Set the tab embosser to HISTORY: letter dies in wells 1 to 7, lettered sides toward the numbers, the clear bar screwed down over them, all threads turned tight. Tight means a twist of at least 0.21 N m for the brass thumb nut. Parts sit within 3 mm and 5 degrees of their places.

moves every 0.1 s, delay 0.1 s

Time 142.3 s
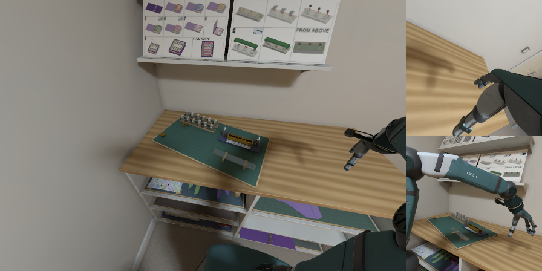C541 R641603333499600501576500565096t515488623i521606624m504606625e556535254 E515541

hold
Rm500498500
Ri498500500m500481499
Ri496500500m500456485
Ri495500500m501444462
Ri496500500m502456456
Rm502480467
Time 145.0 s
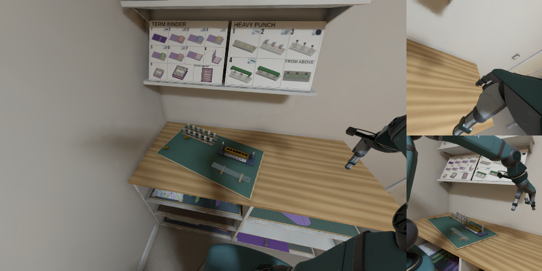C541 R641601333499600501576500565072t515488623i516605624m506544574e556535254 E515541

R500479500e500478500
R500479500e500478500
R500478500e500478500
R500479500e500478500
R500483500e501478500
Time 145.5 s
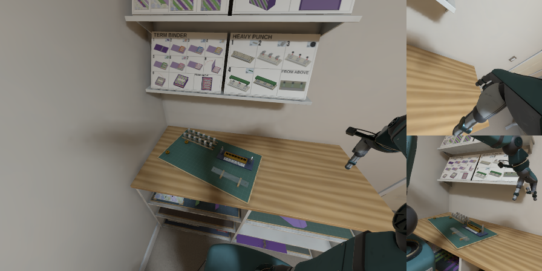C541 R641601333499600501576500565072t515488623i516605624m506544574e556535254 E515541

R500488500e501483501
R500494500e500491500
hold
hold
hold
E512509
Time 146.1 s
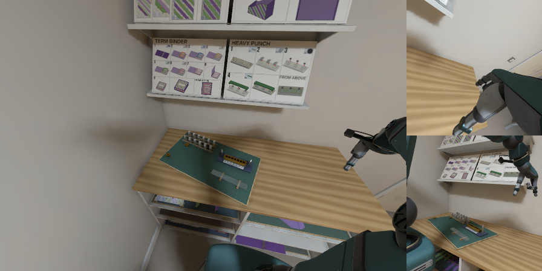C541 R640603333499600501576500565072t515488623i516605624m506544574e556535254 E515541

E537529
E567552
E585566
E582564
E557545
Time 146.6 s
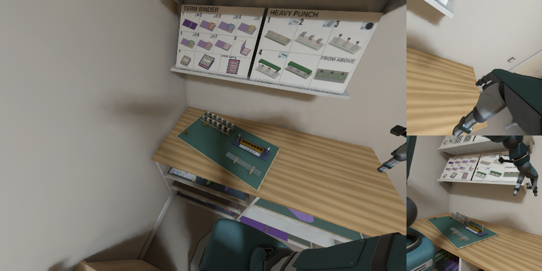C552 R663599295500600501590500543072t515488623i516605624m506544574e560531240 E530553

hold
hold
hold
hold
hold
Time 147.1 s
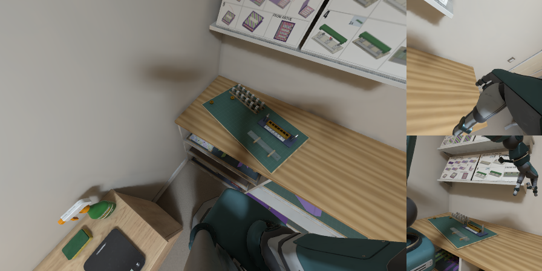C559 R670597272500600501596500529072t515488623i516605624m506544574e561529233 E539560

hold
E499499
E487496
E462491
E428483
E395476
E369469
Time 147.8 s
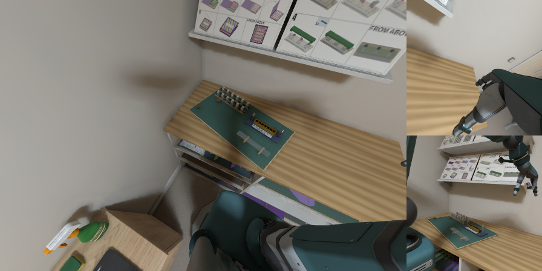C557 R661597301500600501589500546072t515488623i516605624m506544574e560530243 E529557

E353466
E349465
E357467
E377471
E406478
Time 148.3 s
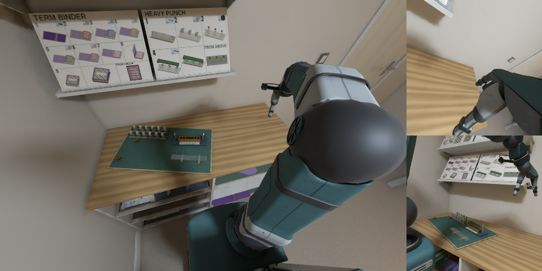C547 R571601391499600500534500594072t515488623i516605624m506544574e537533280 E486547

E442486
hold
hold
hold
hold
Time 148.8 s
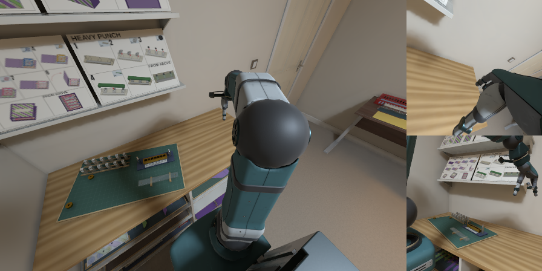C543 R526602403499600500508500600072t515488623i516605624m506544574e522534287 E470544

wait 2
R496506502504499500500t500504501i500492501
R491514504509498499500t500512501i500483501
R486524505513497499500t500511501i500484501
R481531507517496499500t500513500i500487500
R476541510522494500500t500512500i500487500
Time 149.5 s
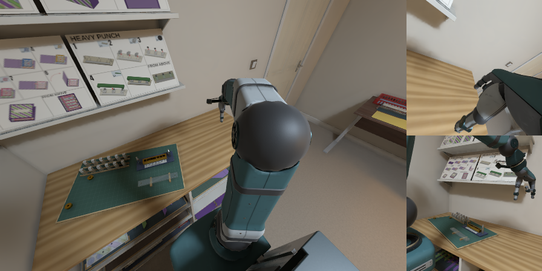C543 R523607406500599511505489599055t515497624i516591625m506544574e522534286 E470543

R472548511525494500500t500513500i500487500
R471550511526494501500t500513500i500488500
R471548511526494501500t500512500i500488500
R474543510524494501500t500510500i500496500
R478538508520495501500t500509500i500496500
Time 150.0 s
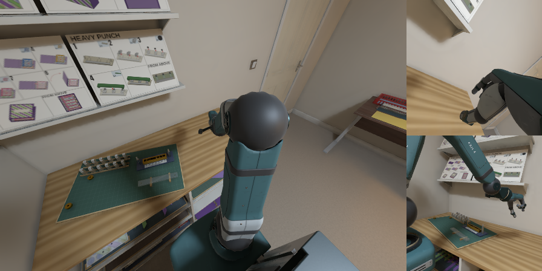C543 R510630413497586551495449586028t515515624i516573625m506544574e520537300 E470544

R483530506516496502500t500498500
R487523505512497502500t500505499i500490498m500500499
R490518504509498501500t500504500i499498500m500499500
R492514503507498501500t500505500m500499500
R495508502t500501500i500503501m500500501
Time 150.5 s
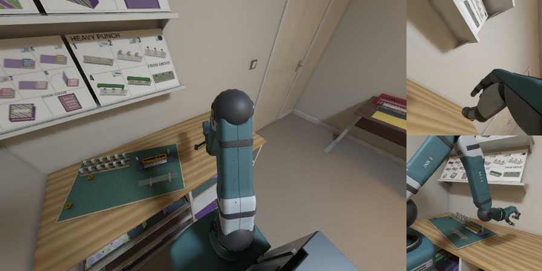C543 R501644417491568572492427568016t515524624i515566625m506543574e516549326 E470543

Rt501510498i502490498m500500498
Rt499500500i500499500m500501500
Rt500507499i500493499m500500499
Rt500497501i499506501m500500501
Rt500498501 B500500506
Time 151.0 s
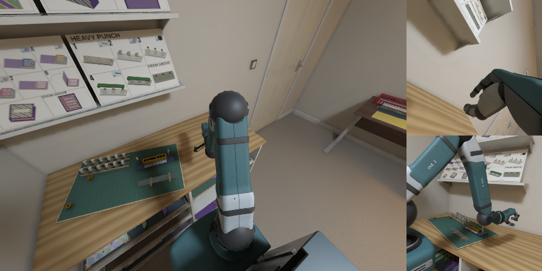C543 R500646417490567574492426566009t515529624i516562625m506543573e515550327 E470543

B500500517
B500500530
R499500500 B500500542
B500500552
R499500499 B500500561
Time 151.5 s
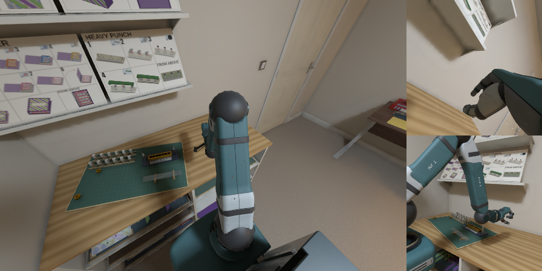C543 R500646417490567574492426566014t515526625i516567625m506543574e515550327 E470543

B500500568
B500500574
B500500578
B500500580
R499500500 B500500580
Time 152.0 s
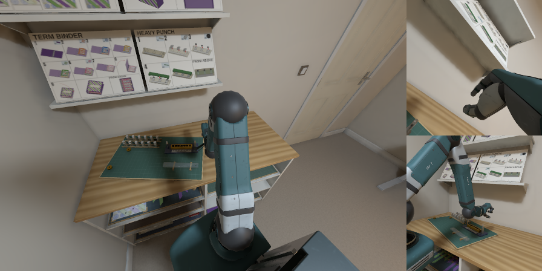C543 R500646417490567574492426566014t515526625i516567625m506543574e515550327 E470543

B500500578
B500500573
B500500567
R501500500 B500500559
B500500549
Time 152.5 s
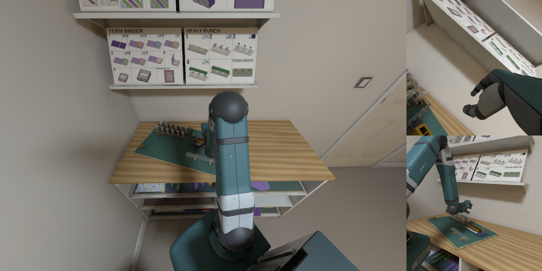C543 R500646417490567574491426566014t515526625i516567625m506543574e514550327 E470544

B500500538
B500500527
R501500500 B500500515
B504500505
B515500500
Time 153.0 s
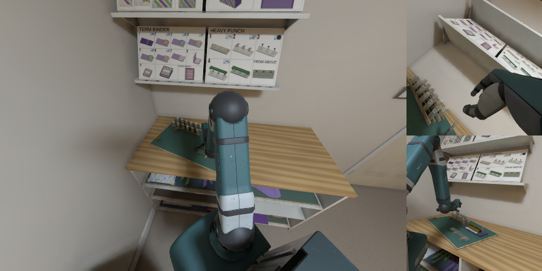C543 R500646417490567574492426566014t515526625i516567625m506543574e515550327 E470544

B526500499
B528500499
B518500499
R502498498501500500500
hold
